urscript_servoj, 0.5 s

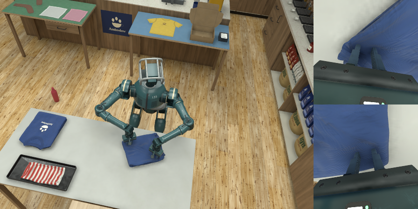R joints 89 27 -93 98 -91 87 40, 451 -78 822, -1 0 -100, 51 -86 0, 30. L joints 96 32 -103 84 -84 80 27, 526 161 822, 1 -1 -100, -40 -92 0, 29. Torso joints 278. Base. Camera 1532 227 2618, -66 -7 -75, -18 98 7
servoj([1.5509, 0.4786, -1.6197, 1.7108, -1.5904, 1.5161, 0.6983]) # right
rq_move(185) # right
servoj([1.6717, 0.5663, -1.7976, 1.4683, -1.4695, 1.4001, 0.4738]) # left
rq_move(187) # left
set_torso([0.278])
set_base([0.000, 0.000, 0.0000])

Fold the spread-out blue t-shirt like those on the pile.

servoj([1.5495, 0.4783, -1.6224, 1.6349, -1.5980, 1.5135, 0.5160]) # right
rq_move(184) # right
servoj([1.6725, 0.5747, -1.8000, 1.5063, -1.4754, 1.3883, 0.6182]) # left
